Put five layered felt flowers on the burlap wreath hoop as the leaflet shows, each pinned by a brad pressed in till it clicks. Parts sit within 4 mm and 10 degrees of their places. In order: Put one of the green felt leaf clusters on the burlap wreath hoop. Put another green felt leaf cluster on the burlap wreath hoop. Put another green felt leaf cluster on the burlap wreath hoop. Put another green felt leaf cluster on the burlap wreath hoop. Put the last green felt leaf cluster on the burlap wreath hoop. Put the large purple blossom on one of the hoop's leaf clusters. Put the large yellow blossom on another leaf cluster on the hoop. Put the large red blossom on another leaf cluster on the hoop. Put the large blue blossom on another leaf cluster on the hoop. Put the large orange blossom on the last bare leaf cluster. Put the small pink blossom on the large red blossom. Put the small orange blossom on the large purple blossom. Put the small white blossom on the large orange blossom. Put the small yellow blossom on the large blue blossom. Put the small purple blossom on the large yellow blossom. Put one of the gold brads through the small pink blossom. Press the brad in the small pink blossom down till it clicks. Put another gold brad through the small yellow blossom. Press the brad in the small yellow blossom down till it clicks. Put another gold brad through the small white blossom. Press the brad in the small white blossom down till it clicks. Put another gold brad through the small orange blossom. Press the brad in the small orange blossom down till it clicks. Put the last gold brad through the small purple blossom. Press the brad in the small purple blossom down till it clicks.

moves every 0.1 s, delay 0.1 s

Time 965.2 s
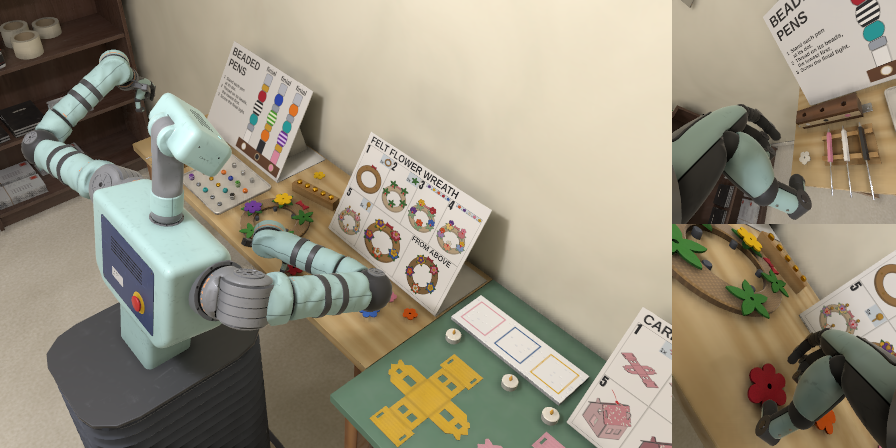C542 R474811556502600503557497582033t513508592i513570592m505537563e520766491 L365759669500600500476500403031t513490591i513431592m505464563e316741592

R500508499501500500500
R500506498
R500504499
R500503499
Rt500505499i500495499
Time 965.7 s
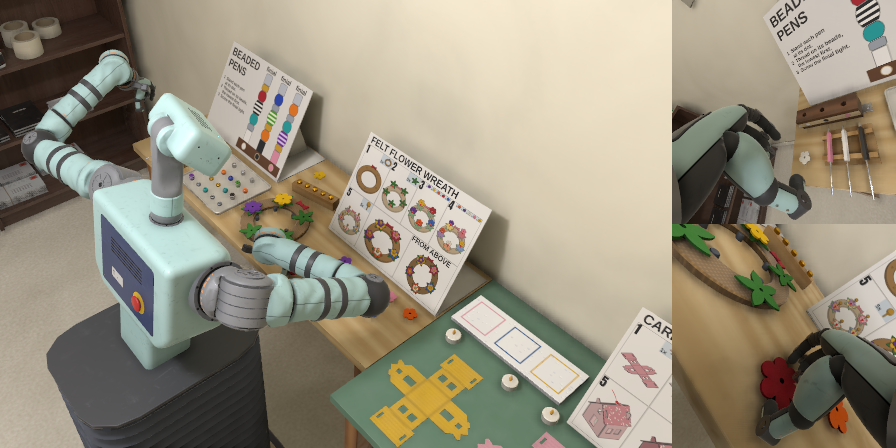C542 R474815556502600503557496582033t513508591i513570592m505537563e519768489 L365758669500600500476500403031t513490591i513431592m505464563e316741592

hold
R501503499
Rt501505500i501495500
Rt500501500i500499500
Rt500502500i500498500m500500498
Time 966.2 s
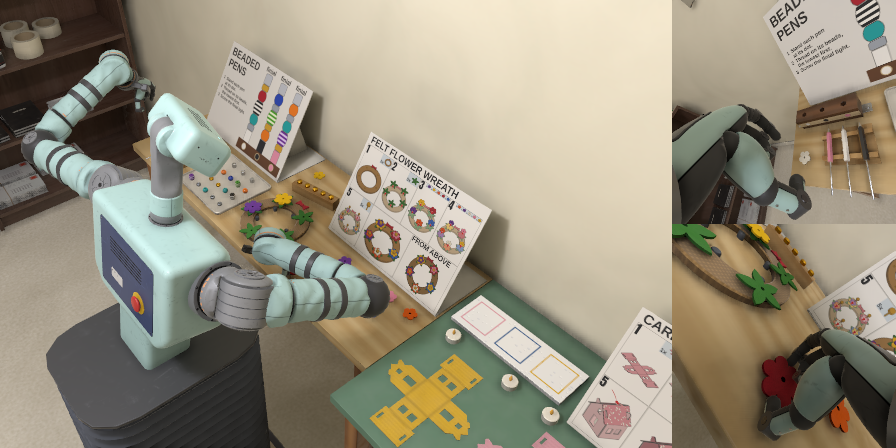C542 R474815556502600503556497582026t513512590i513565591m505537563e519769489 L365758669500600500476500403031t513490591i513431592m505464563e316741592

R501499499m500500497
R501495499
R500488500m500500498
R499482502500502500500
R500479507500504500500
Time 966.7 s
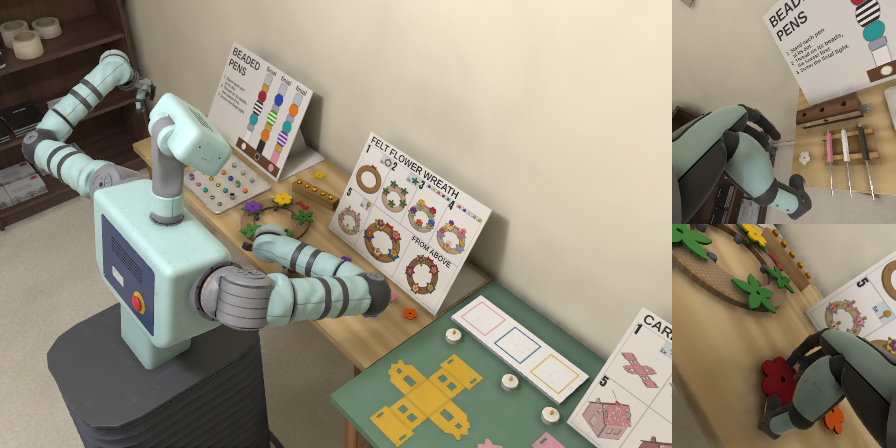C542 R474812557502600503557496582025t513513591i513565592m505537559e519768490 L365759670500600500476500403031t513490591i513431592m505464563e316741592

R501479516500505500500
R502482524500506500500
R503486529500506499500
R503491531501506500500
R503495531501506500500
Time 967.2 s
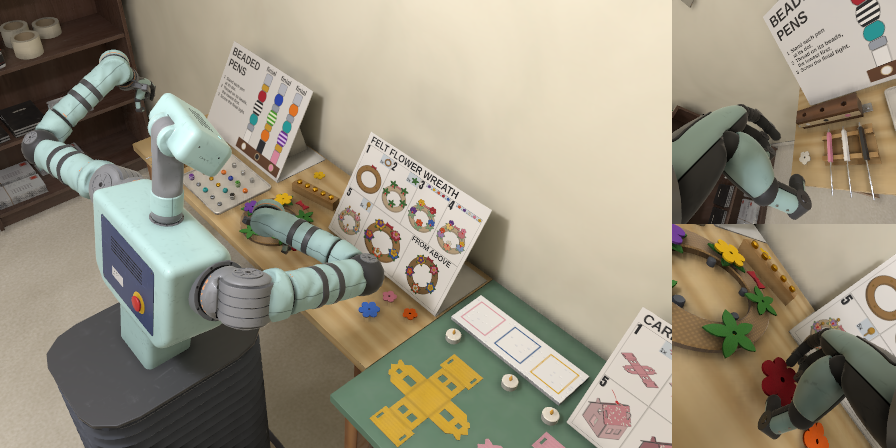C542 R475804569502600502565497576025t513513590i513565592m505537559e516763499 L365759669500600500476500403031t513490591i513431592m505464563e316741592

R502497531501506500500
R502498531501506500500
R503498531501506500500e483494521
R503498531501506500500
R503498532501506499500
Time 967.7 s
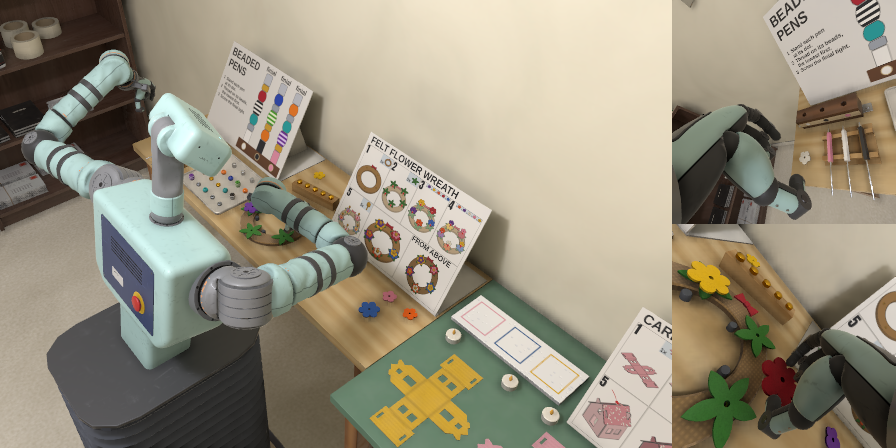C542 R477803587502600502574497567025t513513590i513565592m505537559e508760511 L365759669500600500476500403031t513490591i513431592m505464563e316741592

R503498532501506499500
R502499529501505500500
R502498523502505500500
R502498515
R501498506501501499500
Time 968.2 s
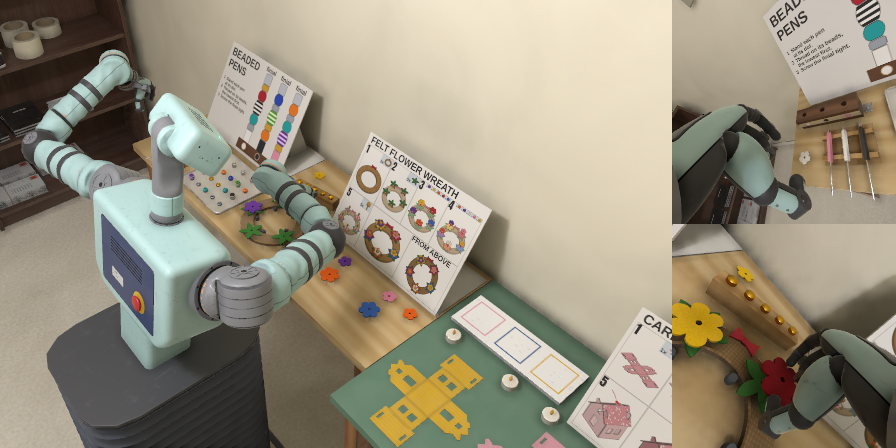C542 R479803603503600501581497559025t513513590i513565592m505537559e496757521 L365759670500600500476500403031t513490591i513431592m505464563e316741592

hold
R500499498501500500500
hold
R501501499
R501506498
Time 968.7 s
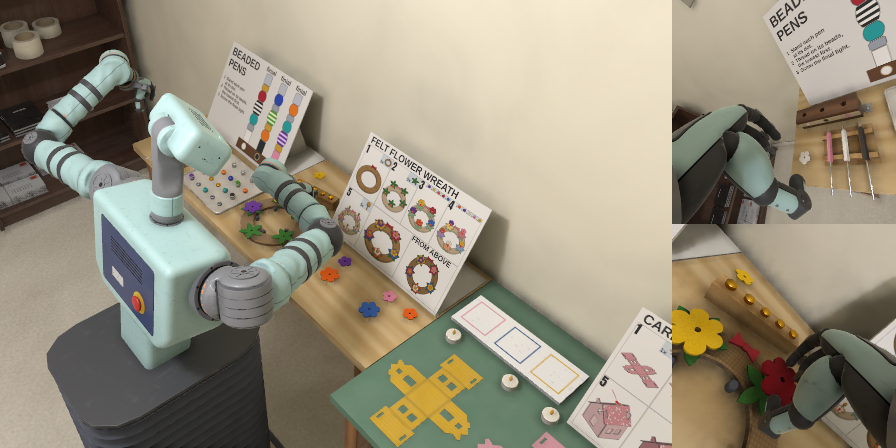C542 R479803604503600502581496559025t513513590i513565592m505537559e494757522 L365758669500600500476500403031t513490591i513431592m505464563e316741592

R500510498
R500511498501499500500
R500510498
R500508498
R500504498
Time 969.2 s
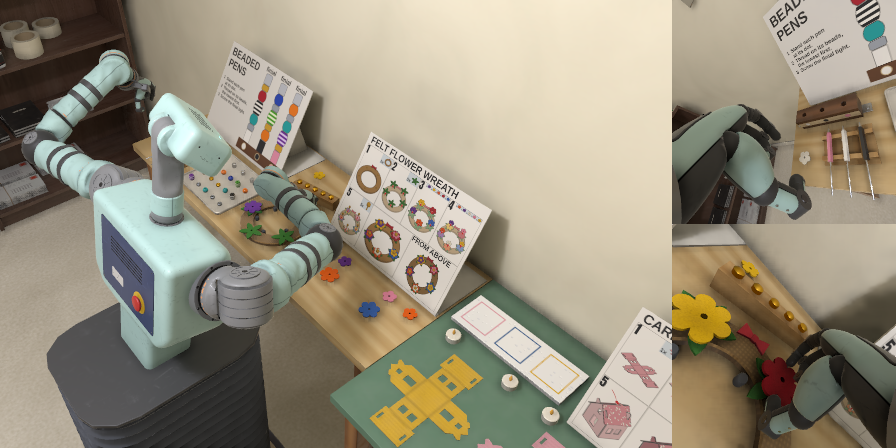C542 R479809604503600503580496559025t513513590i513565592m505537559e494760521 L365758669500600500476500403031t513490591i513431592m505464563e316741592

hold
hold
Rm500500499
Ri500499500
Rt500499500i500501500m500500501
Rt500498500m500500501
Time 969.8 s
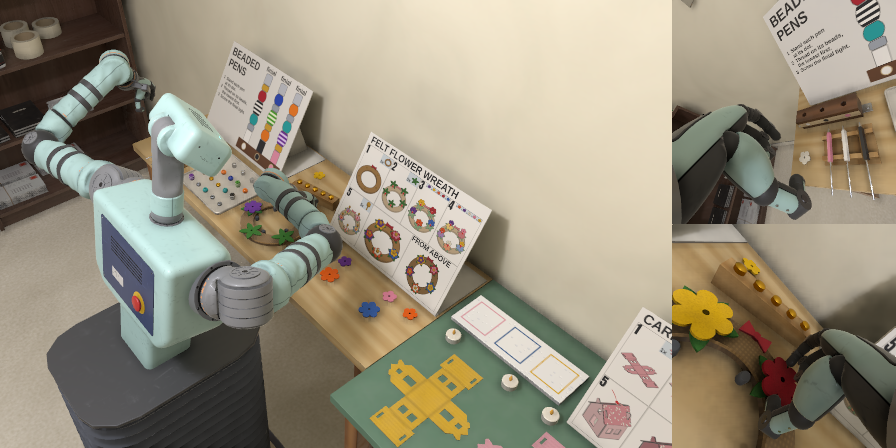C542 R479810604503600503580496559025t513513590i513565592m505537558e494761521 L365759669500600500476500403031t513490591i513431592m505464563e316741592

Ri500502500
Rt500497500i500503500
Rt500498500m500500501
Rm500500502
Rm500500502
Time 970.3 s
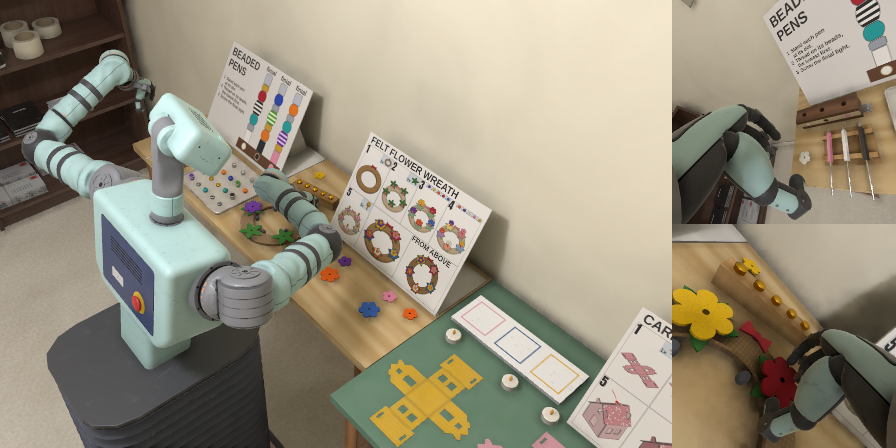C542 R479810604503600503580496559030t513510591i513569592m505537560e494761521 L365758669500600500476500403031t513490591i513431592m505464563e316741592

R499494499m500500502
R500489498t500498501i500502501
R501484495500497500500
R501480491500495500500e513490495
R503477482500492500500
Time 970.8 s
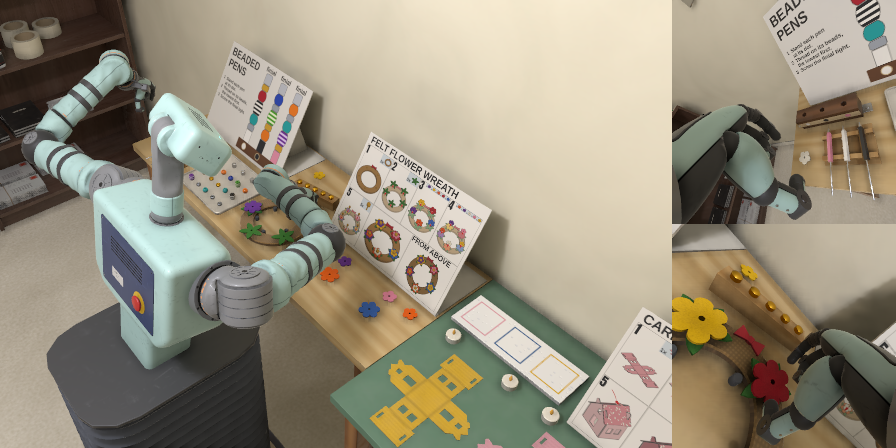C542 R479805603503600503579496562033t513508591i513570592m505537562e495759521 L365759669500600500476500403031t513490591i513431592m505464563e316741592

R506476473499489500500
R509477464499488501500
R513478457499488501500
R517484453499487500500
R521492452499487500500
